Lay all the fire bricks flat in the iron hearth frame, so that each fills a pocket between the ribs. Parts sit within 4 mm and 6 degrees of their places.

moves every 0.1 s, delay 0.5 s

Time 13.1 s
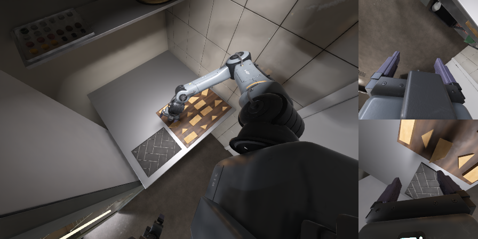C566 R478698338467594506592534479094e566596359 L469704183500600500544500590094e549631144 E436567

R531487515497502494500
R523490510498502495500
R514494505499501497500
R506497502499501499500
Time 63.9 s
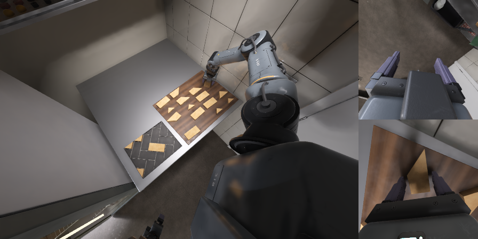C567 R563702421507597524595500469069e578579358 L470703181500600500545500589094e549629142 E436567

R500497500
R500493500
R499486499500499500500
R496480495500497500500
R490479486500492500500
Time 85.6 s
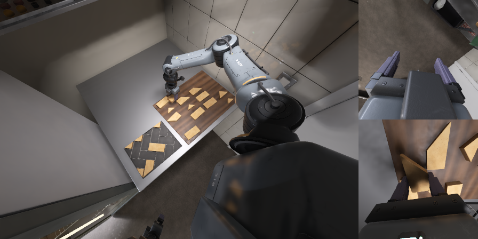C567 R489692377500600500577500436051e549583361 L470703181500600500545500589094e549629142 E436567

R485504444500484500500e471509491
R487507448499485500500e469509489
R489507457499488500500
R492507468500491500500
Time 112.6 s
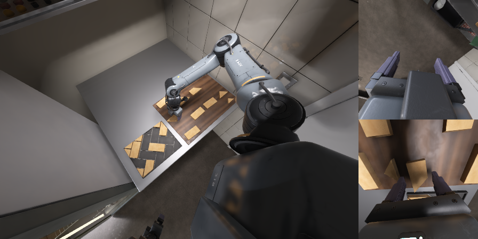C567 R494695341500600500573500432069e551583361 L470703181500600500545500589094e549629142 E436567

hold
hold
R500499500500500500474
hold
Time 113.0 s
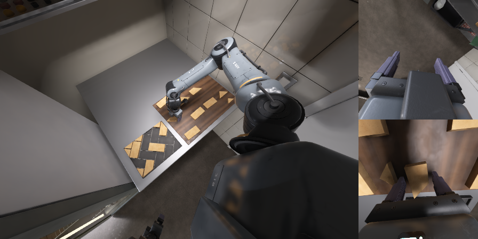C567 R495702341501600500573499432069e549586360 L470703181500600500545500589094e549629142 E436567

hold
hold
hold
hold
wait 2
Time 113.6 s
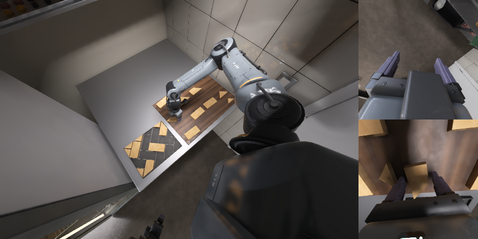C567 R495702341500600500573499432069e549586360 L470703181500600500545500589094e549629142 E436567

hold
R500498500
R500494500
R498486498
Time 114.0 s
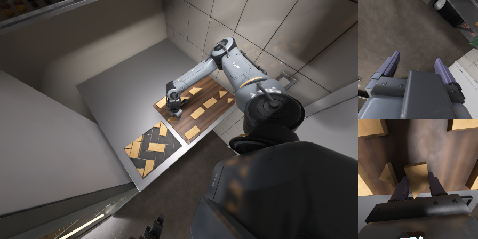C567 R495702341500600500573499432051e549586360 L470703181500600500545500589094e549629142 E436567

R497480494500498501500
R494480482500495500500
R490483470500493500500
R483490455500489500500e471503496
R480497444500486500500e457508491
R477499437500484500500
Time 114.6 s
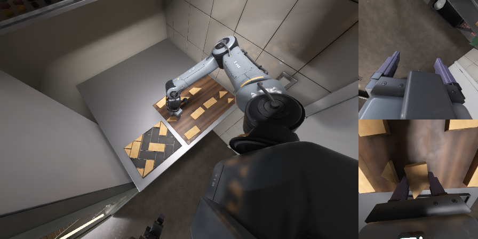C567 R494698341500600500574500432051e550585360 L470703181500600500545500589094e549629142 E436567

R477500434500483500500
R477501434500484500500
R477501434500484500500e444515468
R477503436499484500500e446513463
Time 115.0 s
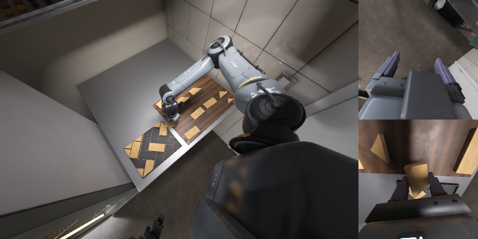C567 R489692325500600500582500443051e544584360 L470703181500600500545500589094e548629142 E436567

R479506441499485500500
R483507452500488500500
R488507464500491500500
R492505479500494500500
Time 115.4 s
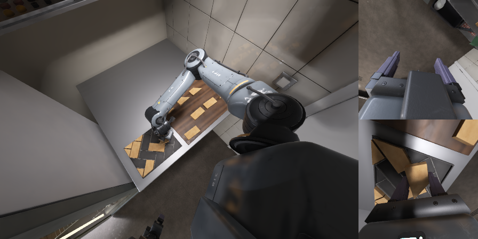C567 R478693297500600500594500465051e521591352 L470703181500600500545500589094e548629142 E436567

R496502490
hold
hold
hold
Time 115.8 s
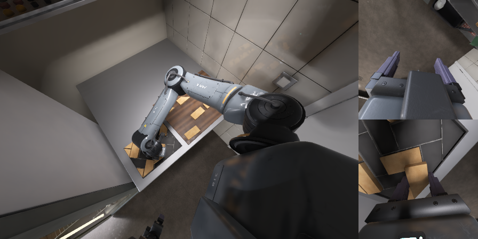C567 R469695273500600500599500485051e501597335 L470702181500600500545500589094e548629141 E436567

hold
hold
R500503501
R501508501
R501511501
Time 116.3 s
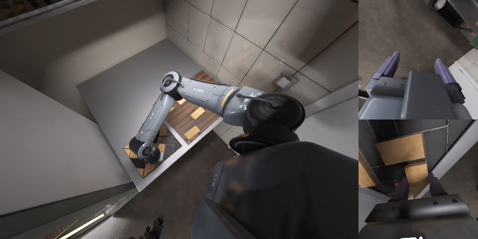C567 R468696269500600500599500489051e497599330 L470702181500600500545500589094e548629142 E436567

R500512500
R499511500
R500509500
R500507500
R500504500
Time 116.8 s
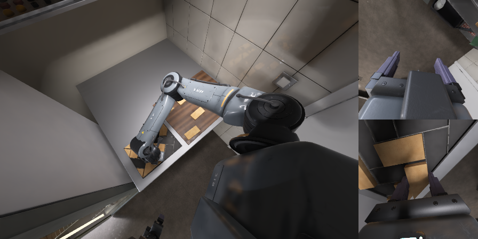C567 R468698269500600500599500489051e497600330 L470702181500600500545500589094e549629142 E436567

R500501500
R500501500
hold
hold
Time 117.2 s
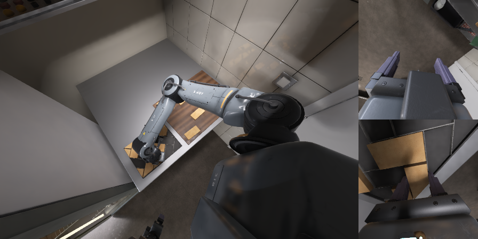C567 R468704269500600500599500489051e498602329 L470702181500600500545500589094e549629142 E436567

R500500500
hold
hold
hold
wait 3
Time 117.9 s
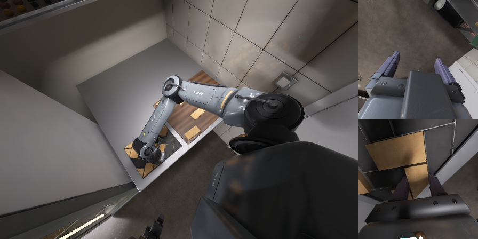C567 R468704269500600500599500489051e498603329 L470703181500600500545500589094e549629142 E436567

hold
R500500500500500500512
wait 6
R500498500
R501494501
R502487502
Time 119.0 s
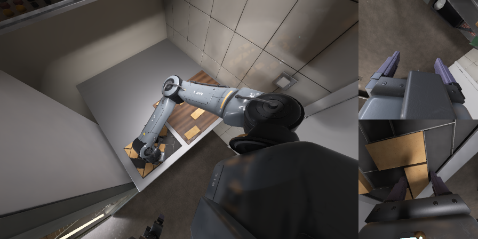C567 R468704269500600500599500489063e498603329 L470702181500600500545500589094e549629142 E436567

R506481505501501500500
R514480511501502500500
R523485519502504500500
R535492529504506499500e518487525
R543497536504507499500e522483527
R547499540504507499500e530486529
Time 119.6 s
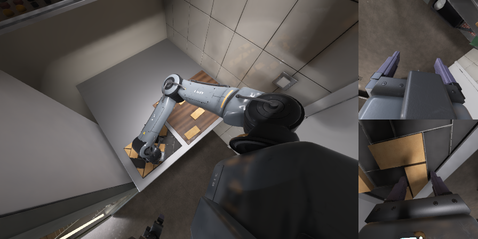C567 R468701270500600500599500489063e498601330 L470702181500600500545500589094e549629142 E436567

R550500541505508499500e537492528
R551501541505508498500e543493527
R550501541505508498500e547493525
R550500542505508498500e556493524
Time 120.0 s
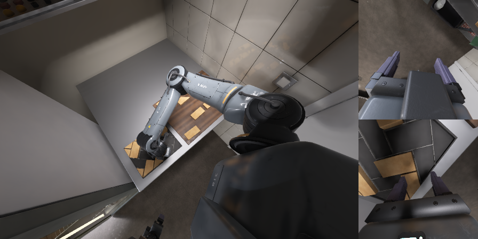C567 R476695276500600503599500484063e504597338 L470702181500600500545500589094e549629142 E436567

R550500542505508498500e561491521
R550500542505508498500e561486516
R550501542505508498500e564482512
R550500541504508498500e566478506
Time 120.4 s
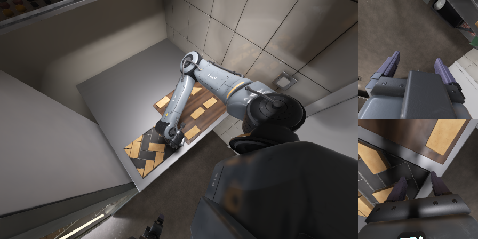C567 R500694295503599510596500471063e520592351 L470702181500600500545500589094e549629142 E436567

R551500541504508498500
R549500541504509498500
R550500542505509497500
R550500542505508497500
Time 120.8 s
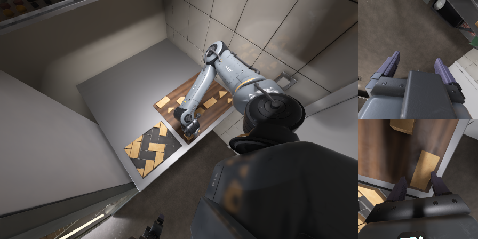C567 R520694311507599516592500461063e546588359 L470703181500600500545500589094e549629142 E436567

R550500542504508497500
R550500541504508497500
R550500541504508497500
R549500541504508497500
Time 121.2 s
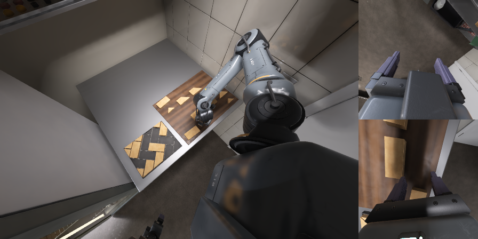C567 R545694331513597521586500448063e575577359 L470702181500600500545500589094e549629142 E436567

R549499541504508497500
R548499540504508497500e516491489
R544500537503507497500e511495492
R535500530503506498500e505497496
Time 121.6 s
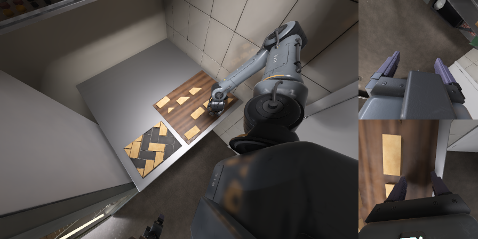C567 R567695349521594525578500438063e596568352 L470702181500600500545500589094e549629142 E436567

R525500522502504498500e502498498
R515500512501502499500
R507500506
hold
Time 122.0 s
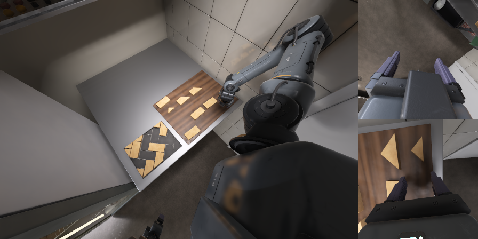C567 R589694367529592528570500429063e605562346 L470702181500600500545500589094e549629142 E436567

R500500500500501500500
hold
hold
hold
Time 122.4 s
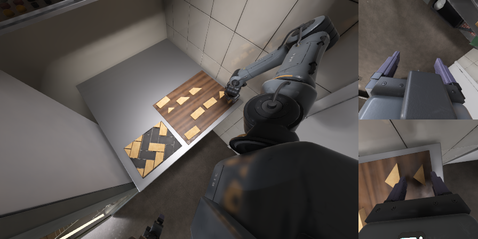C567 R601695377533590528565500424063e606562345 L470703181500600500545500589094e549629142 E436567

R499506500
R498513500e483507512
R499516499e480508515
R500515499e483509511
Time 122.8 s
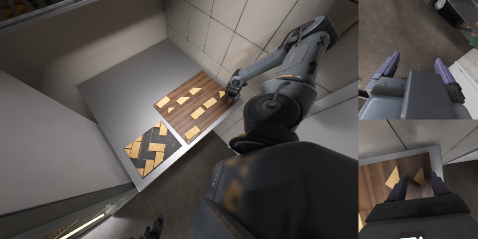C567 R602695377533590528565500424063e606562345 L470703181500600500545500589094e549629142 E436567

R500509500
R500503500
hold
hold
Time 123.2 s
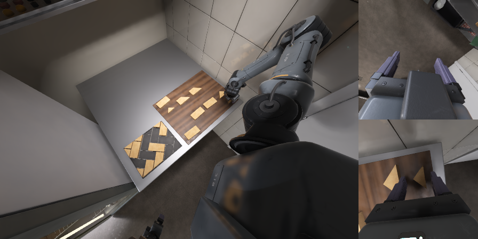C567 R601697377533590528565500424063e603563347 L470702181500600500545500589094e548629142 E436567

R500500500500500500463
hold
hold
hold
hold
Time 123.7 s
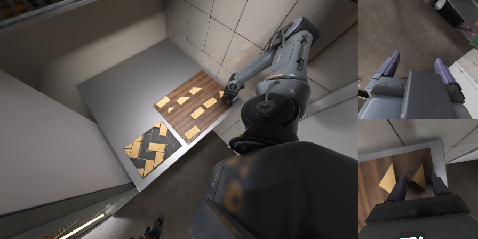C567 R602701377533590528565500424063e599565350 L470702181500600500545500589094e549629142 E436567

hold
hold
hold
R500499500500500500493
R500497500
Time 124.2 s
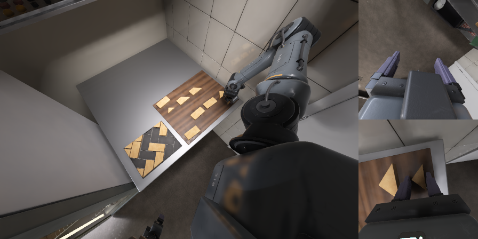C567 R602701377533590528565500424034e599565350 L470702181500600500545500589094e549629142 E436567

R499494500
R497487499500499500500
R494481497500497500500
R485480493500491500500
R472484488500483500500
R457491482501475500500
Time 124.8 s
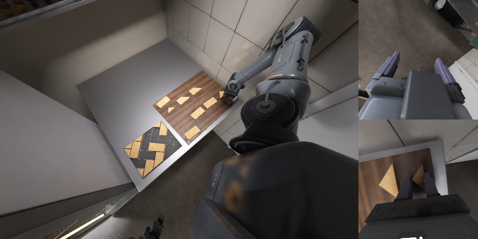C567 R602701377533590528565500424032e599565350 L470702181500600500545500589094e549629142 E436567

R446497477501469500500
R441500474500465500500
R438500473500463500500
R437500473500463500500
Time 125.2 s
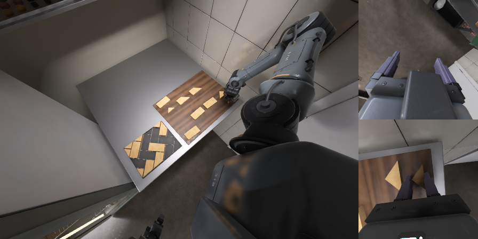C567 R599695376532590529567500426032e604560347 L470702181500600500545500589094e549629142 E436567

R437501472500463500500
R437500473500463500500
R437500473500463500500
R437500473500462500500
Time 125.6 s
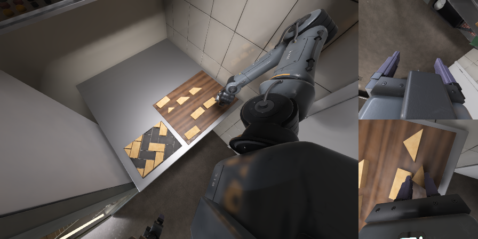C567 R576691367515590541594500466032e602559348 L470702181500600500545500589094e548629142 E436567

R437500472499462500500
R436500473499463501500
R437500473500463501500
R437500473500462500500e470517509
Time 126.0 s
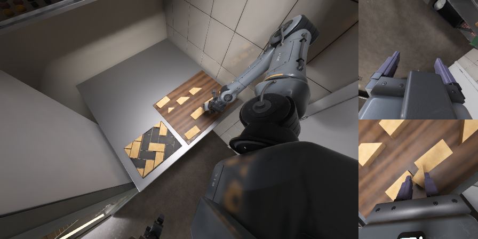C567 R548691355491590543598500521032e596565352 L470702181500600500545500589094e548629142 E436567

R437499473500462500500
R436499474500463500500
R439500472500464500500
R437500472500463500500
